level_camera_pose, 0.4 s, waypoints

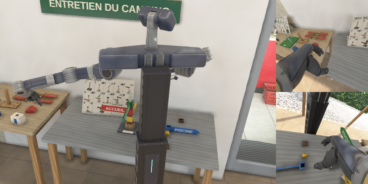R 203 949 1571, 20 97 -14, -61 2 -80, 80, tips 15 -1 125, 23 94 125, 7 94 126, -10 40 66, -21 39 60. L -630 899 1473, 38 90 20, 47 0 -88, 56, tips 15 -12 125, 24 -82 125, 6 -83 125, -10 -40 66, -21 -40 59. Base. Camera 1938, 1 48 88, 100 -3 0
R551737643520597486439502420080t500500500i500500500m500500500r500500500l500500500 L343725618538590520547500412056t500500500i500500500m500500500r500500500l500500500 B500500500

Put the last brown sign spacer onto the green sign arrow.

R563745651510596475405501468080t500501500 L342725618538590520547500412056i500499500
